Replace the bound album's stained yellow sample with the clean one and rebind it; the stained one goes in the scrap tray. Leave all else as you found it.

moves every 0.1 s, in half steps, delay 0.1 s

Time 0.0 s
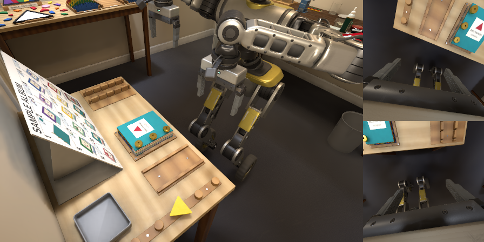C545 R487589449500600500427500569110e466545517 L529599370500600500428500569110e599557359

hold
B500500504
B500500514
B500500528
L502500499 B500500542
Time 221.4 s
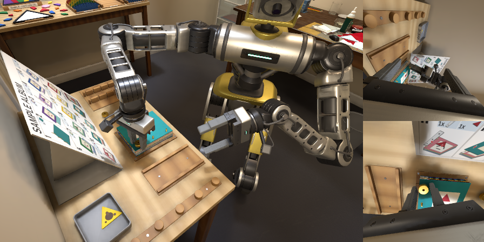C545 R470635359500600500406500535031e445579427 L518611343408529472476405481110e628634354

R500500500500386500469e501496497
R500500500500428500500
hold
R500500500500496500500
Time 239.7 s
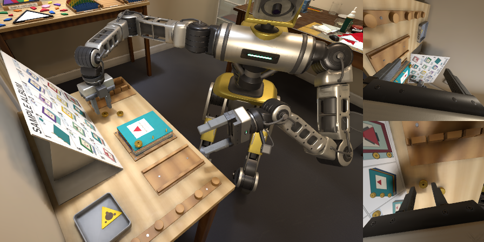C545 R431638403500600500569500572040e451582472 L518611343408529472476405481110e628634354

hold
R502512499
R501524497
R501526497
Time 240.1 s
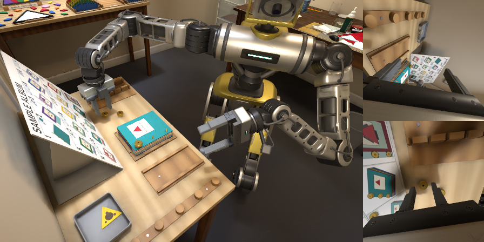C545 R431640403500600500569500572040e451582472 L518611343408529472476405481110e628634354

R500522500
R500518500
R500514500
hold
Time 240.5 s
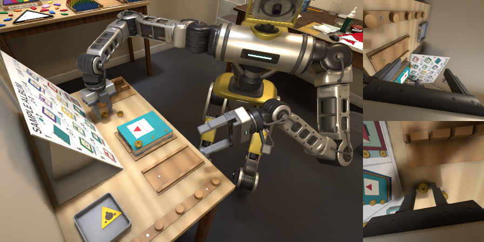C545 R431644403500600500569500572040e451582472 L518611343409529472475405481110e628634354

R500502500
R500500500500500500460
hold
hold
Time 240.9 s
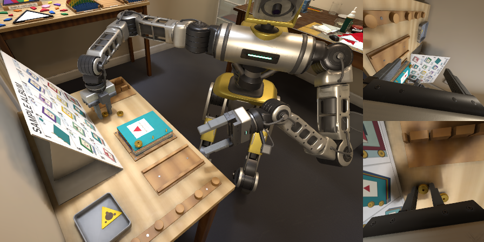C545 R431645403500600500569500572024e451582472 L518611343408529472476405481110e628634354

hold
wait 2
R499484498
R499466498500492500500
R502442499500456500500
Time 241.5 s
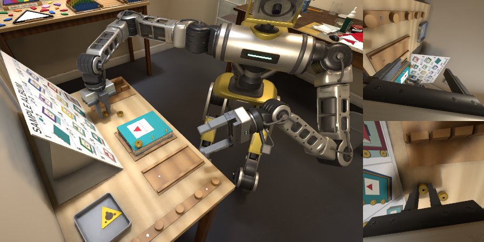C545 R431641402500600500568500574024e451582472 L518611343408529472476405481110e628634354

R509424495500418500500
R532426478500400500500
R559442458500396500500
R578466445500396500500
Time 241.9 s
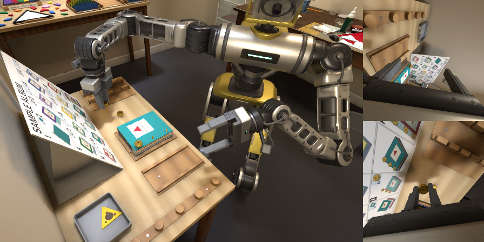C545 R437627398500600500507500600024e450581469 L518611343408529472476405481110e628634354

R587484439500396500500
R590494436500396500500
R592496435500396500500
R592496435499396498500e484486421 Le502500499
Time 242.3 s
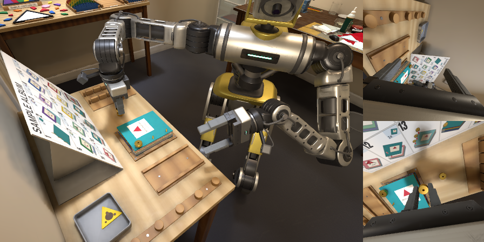C545 R459624383500600500428500570024e445579455 L518611343409529472475405481110e628634354

R590496438499396498500
R587492439498396501500
R584496443500396500500
R566496453499398498500
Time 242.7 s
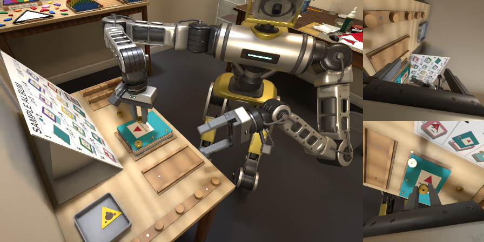C545 R475623372499600500400499509024e444576437 L518611343409529472475405481110e628634354

R544498467499404498500
R522498484499440498500
R507498495500478500500
hold
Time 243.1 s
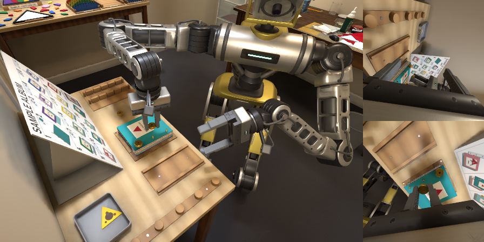C545 R481623368500600500407500464024e445576429 L518611343408529472476405481110e628634354

hold
R500516500
R500532500e499500504
R498540501e499502504
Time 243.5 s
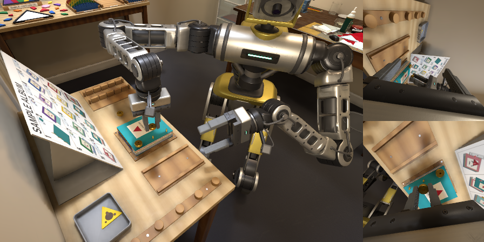C545 R481626368500600500407500464024e445576430 L518611343409529472475405481110e628634354

R497538499e499510503
R499532498
R500522500
R500514500
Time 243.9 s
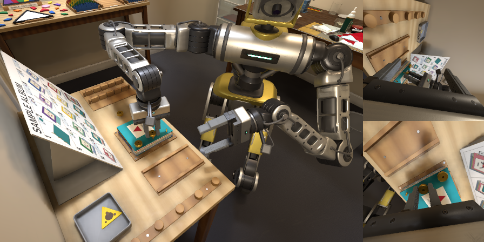C545 R481633367500600500407500464024e445578430 L518611343408529472476405481110e628634354

R500512500
R500508500
hold
hold
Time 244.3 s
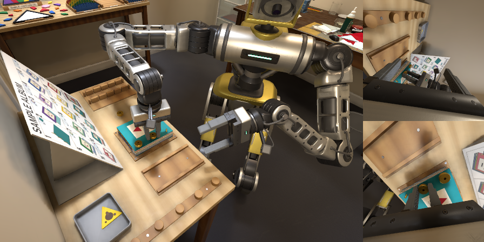C545 R481635367500600500407500464024e445579430 L518611343408529472476405481110e628634354

R497500499500550500500
R497500499500600500500
R497500499500620500500
R498500501500622500500e501494502 L500500500
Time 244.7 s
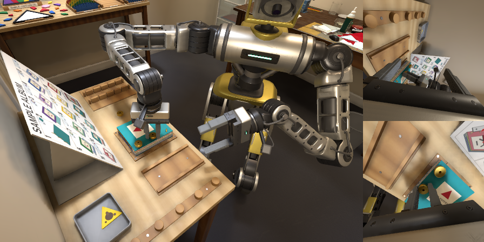C545 R481635367500600500402500520024e445579430 L518611343408529472476405481110e628634354

R498500501500624500500
R497500499500624500500
R498500501500622500500
R498500501500622500500
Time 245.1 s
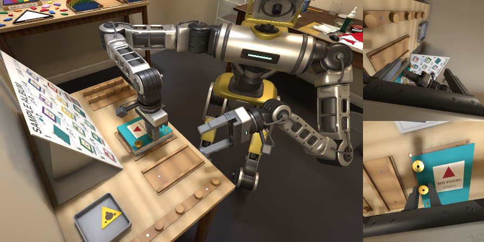C545 R481635367500600500455500589024e445579430 L518611343408529472476405481110e628634354

R498500501500624500500
R498500501500624500500e501494502
R498500501500622500500
R498500501500622500500
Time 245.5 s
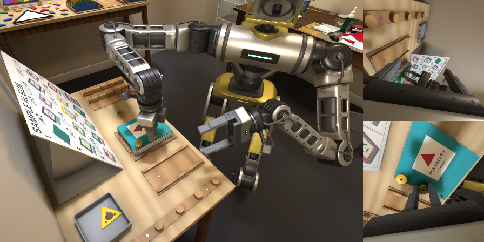C545 R481635367500600500541500591024e445578430 L518611343409529472476405481110e628634354

R498500501500624500500
R498500501502624499500
R498500501502622499500e500496500
R498500501500622500500
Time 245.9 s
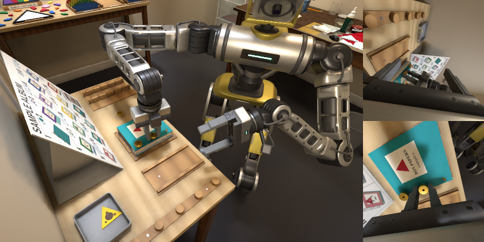C545 R481635367500600500597500525024e445579430 L518611343408529472476405481110e628634354

R498500501500624500500
R498500501500624500500
R498500501500622500500
R498500501500622500500e501494502
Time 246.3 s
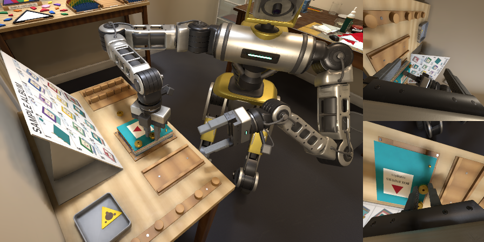C545 R481635367500600500580500440024e445579430 L518611343408529472476405481110e629634354

R498500501500624500500
R500500500500624500500
R498500501500624500500
R498500501499622498500
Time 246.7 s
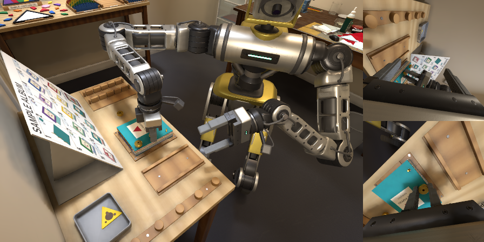C545 R481635367500600500502500400024e445578430 L518611343409529472475405481110e628634354

R498500501499622498500e501498502
R498500501500614500500
R500500500500572500500
R498500501500528500500
